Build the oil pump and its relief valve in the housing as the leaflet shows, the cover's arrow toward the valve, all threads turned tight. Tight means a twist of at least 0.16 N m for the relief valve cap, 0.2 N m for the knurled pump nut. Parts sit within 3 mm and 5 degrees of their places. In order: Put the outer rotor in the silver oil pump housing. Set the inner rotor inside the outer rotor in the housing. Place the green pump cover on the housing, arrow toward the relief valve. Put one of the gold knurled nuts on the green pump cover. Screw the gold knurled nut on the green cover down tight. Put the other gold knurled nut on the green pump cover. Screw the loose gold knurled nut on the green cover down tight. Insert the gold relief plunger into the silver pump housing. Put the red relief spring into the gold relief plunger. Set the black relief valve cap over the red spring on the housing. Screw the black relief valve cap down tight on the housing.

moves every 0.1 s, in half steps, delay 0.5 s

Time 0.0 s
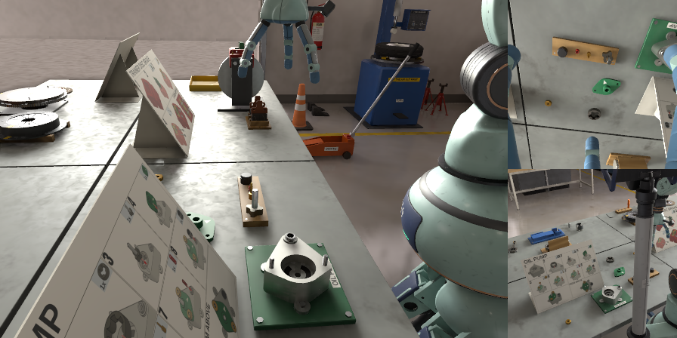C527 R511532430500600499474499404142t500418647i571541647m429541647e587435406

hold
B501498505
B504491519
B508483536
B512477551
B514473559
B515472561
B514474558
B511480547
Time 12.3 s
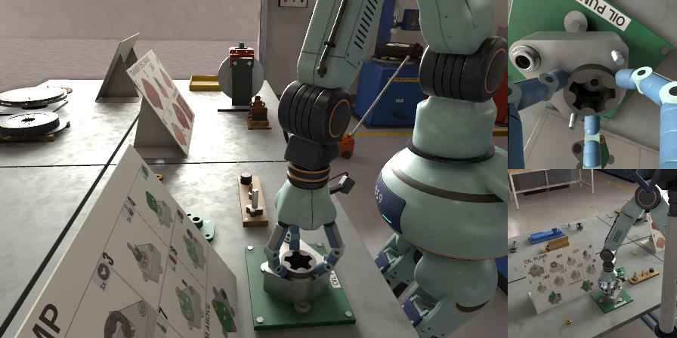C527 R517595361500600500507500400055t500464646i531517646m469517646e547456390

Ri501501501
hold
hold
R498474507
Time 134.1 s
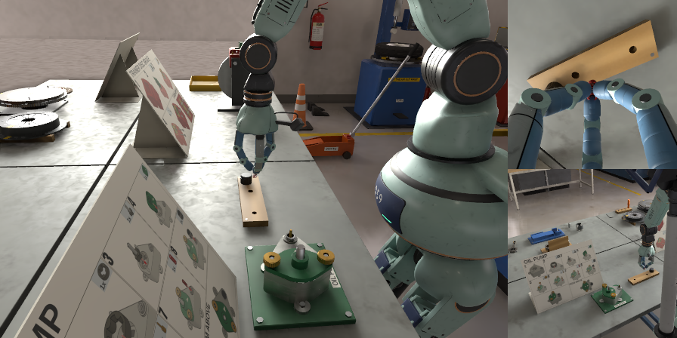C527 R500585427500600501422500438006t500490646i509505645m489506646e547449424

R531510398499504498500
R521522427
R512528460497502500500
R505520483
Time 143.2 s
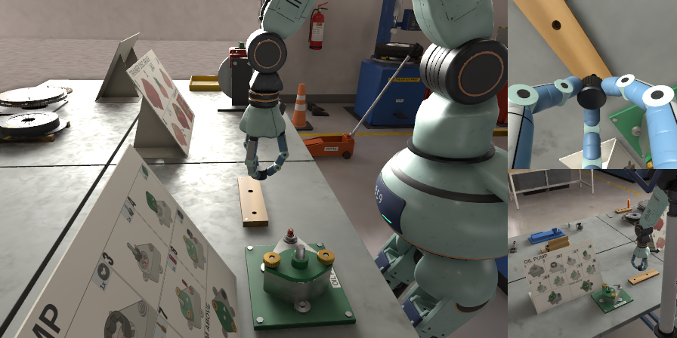C527 R503583418500600501559501419023t500480646i516510645m483509645e550447420

R518522439499442498500
R508526471499464498500
R503518490497484500500
R500506497497496500500
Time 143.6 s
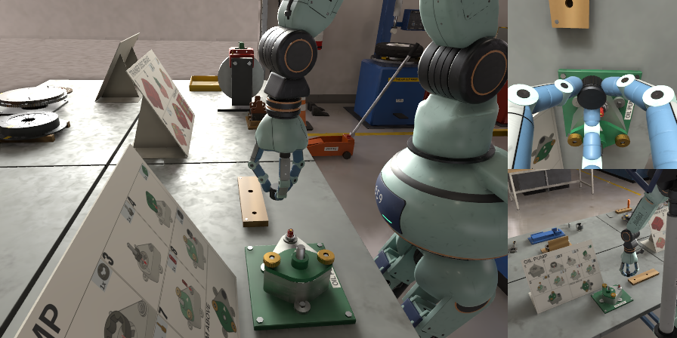C527 R511581392500600501594500467023t500480646i516510645m483509645e554446410

hold
hold
R501508502
R502514503
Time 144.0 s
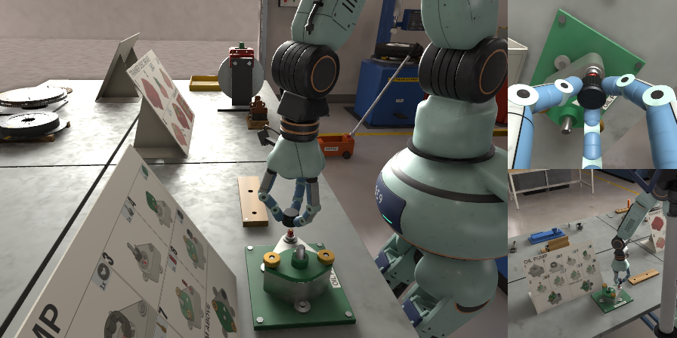C527 R515586378500600501599500512023t500480646i516509645m483509645e552448402

R501516502
R500516500
R500516500
R500514500
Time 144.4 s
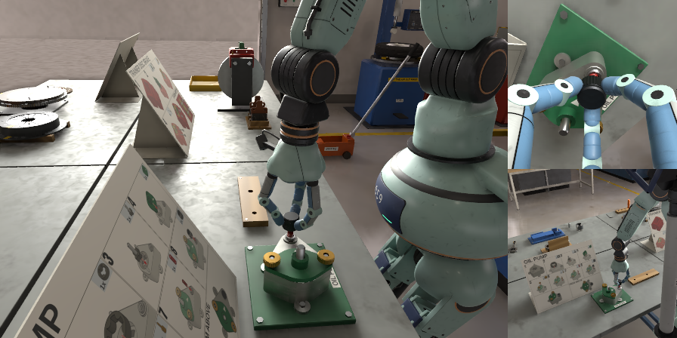C527 R515586378500600500599500513023t500480646i516509645m483509645e551449402

hold
R500502500
hold
hold
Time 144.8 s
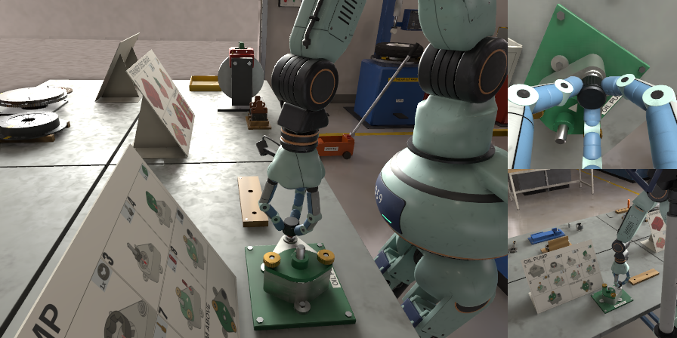C527 R515590378500600500599500513023t500480646i516509645m483509645e549451401

R500502500499548498500
R500502500499594498500
R500502500500608500500
R500502500500612500500
R500502500500616500500
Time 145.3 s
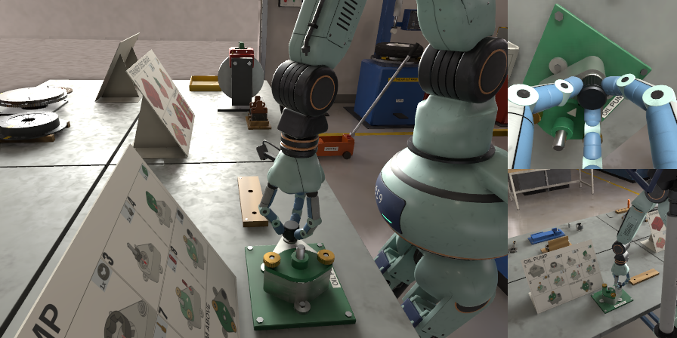C527 R516591378500600500599500513023t500481646i517509646m483510645e548451401

R500502500502616499500
R500502500500614500500
R500502500500610500500
R500502500499612498500
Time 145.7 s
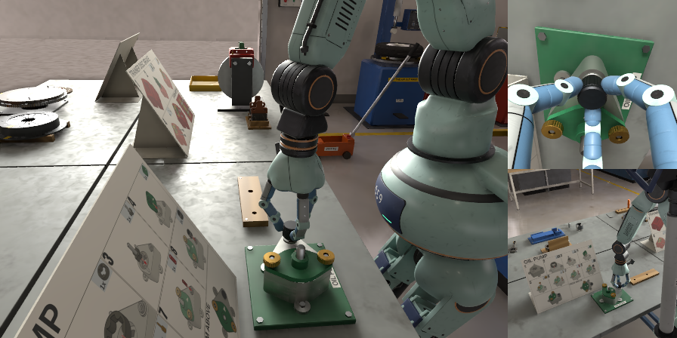C527 R516591378500600500586500450023t500480646i517509646m484510645e548451401

R500502500499612498500
R500502500500614500500
R500502500500612500500
R500502500500612500500i485493493
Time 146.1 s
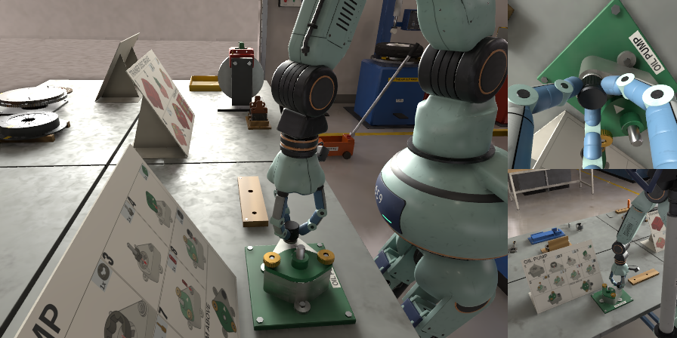C527 R516591378500600500528500404023t500481646i517509646m484510645e548451401

R500502500500612500500
R499502498500612500500
R499502498499612498500
R500502500499614498500
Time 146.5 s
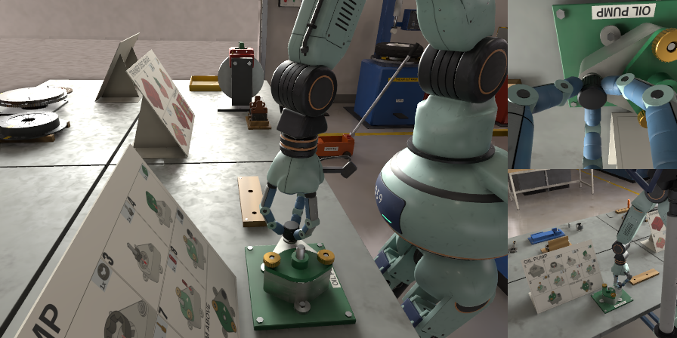C527 R516591378500600500437500422023t500480646i517509646m484510645e548451401

R500502500500614500500
R500502500500614500500
R500502500500612500500
R500502500500612500500
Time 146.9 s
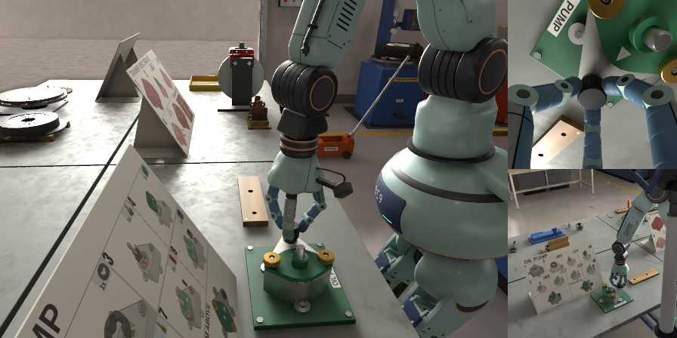C527 R515591378500600500400500495023t500480646i516509646m483510645e548452401

R500502500500612500500
R500502500500612500500
R500502500500612500500t500508497i489494495m510493495
R500502500500614500500t500503499i496498498m504498498
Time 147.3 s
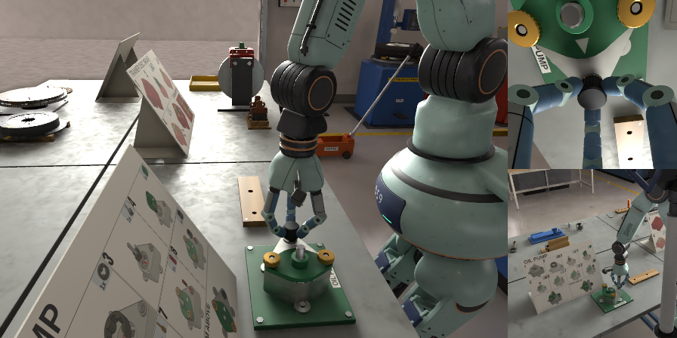C527 R515591378501600500432501573023t500481646i516509646m483510645e548451401

R500502500500606500500t500499500i501501500m499501500
R500502500500564500500t500497500i502502500m497501500
R500502500502522499500t500496500i503502500m496502500
Rm497501500
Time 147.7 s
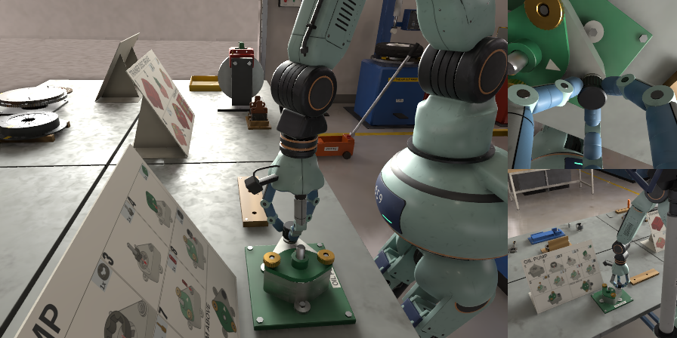C527 R516591378500600500510500600023t500481646i517509646m483510645e548451401

Rt500498500i503502500
R500500500500492500500t500498500m498501500
R500498500500450500500i502501501m498501501
R500496500500406500500t500498501
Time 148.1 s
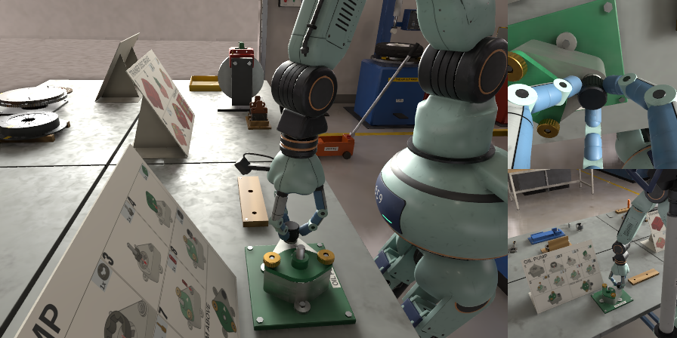C527 R516592378500600500565500576028t500478646i519511646m481511646e548452401

R500498500500384500500
R500500500500382500500i501500500
R500500500500382500500
R500500500499384498500
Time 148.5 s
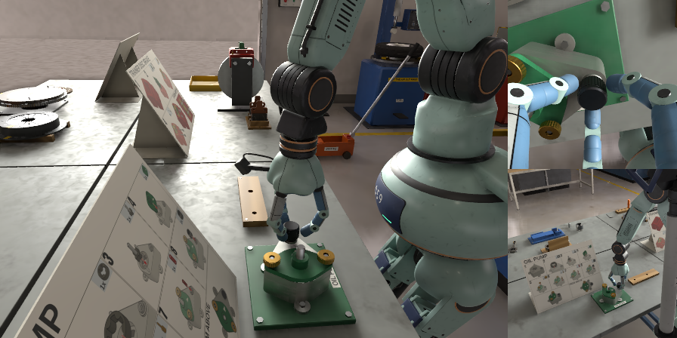C527 R516592378501600500564499577034t500475646i522513646m479513646e548452400

R500500500499382498500
R500500500500382500500
R500500500500382500500
R500500500500384500500
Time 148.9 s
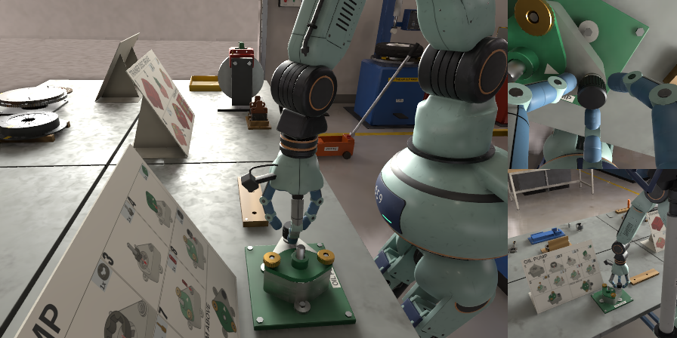C527 R515591378500600500478500598037t500473647i523513647m477513647e548451401

R500500500500382500500
R500500500500382500500
R500500500500384500500
R500500500500382500500
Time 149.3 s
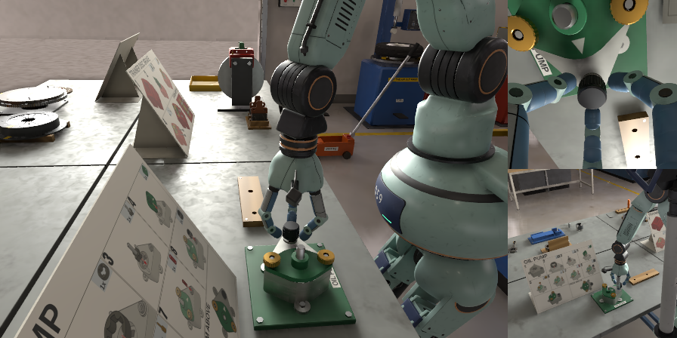C527 R515591378500600500416500554038t500473647i523513647m477513647e548451401

R500500500500384500500
R500500500500382500500
R500500500500382500500
R500500500500382500500
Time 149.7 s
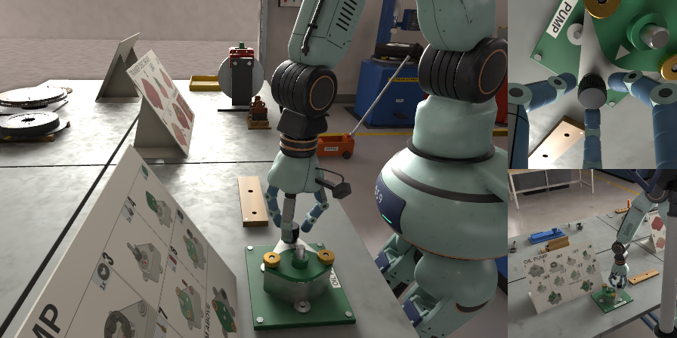C527 R516591378500600500405500468038t500473647i523513647m477513647e548451401

R500500500500384500500
R500500500500384500500
R500500500500382500500
R500500500500382500500
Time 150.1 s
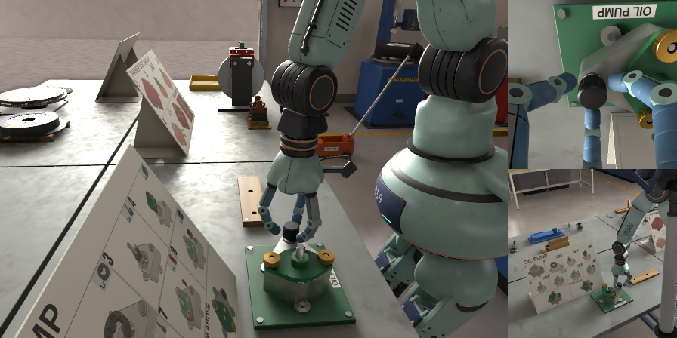C527 R516591378500600500477500403038t500473647i523513647m477513647e548451401

R500500500501384502500
R500500500501384502500t500506500i495498500m504497500
R500500500500384500500
R500500500500392500500t500505500i495498500m505497500
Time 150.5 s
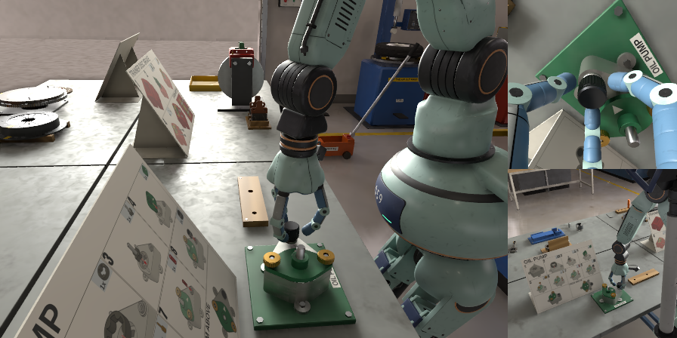C527 R516591378501600499552499415038t500473647i523513647m477513647e548451401

R500500500500430500500t500503499i496498499m504498499
R500500500500484500500t500507497i491495496m509495496
R500500500500548500500t500511495i487492493m514492493
R500500500500596500500m512493494
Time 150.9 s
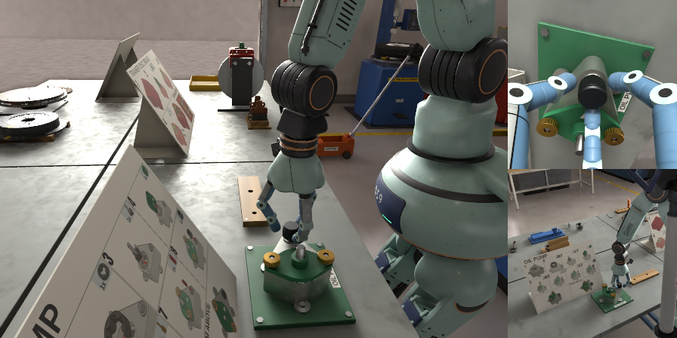C527 R516591378500600500600500499033t500476647i521512647m479512647e548451401

R500500500500616500500t500509496i489494494m511494494
R500498500500616500500i489494495m510494495
R500498500500616500500
R500500500500616500500i488494494m510493494
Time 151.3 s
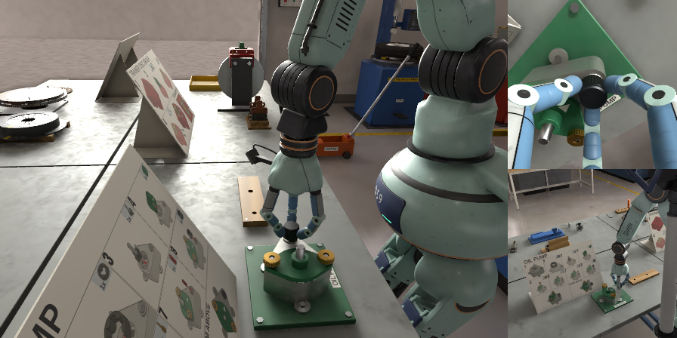C527 R516591378500600500593500538025t500480646i518511646m482510646e548451401

R500498500500618500500
R500498500500618500500
R500500500500620500500
R500498500500616500500t500510496i487493494m511493494
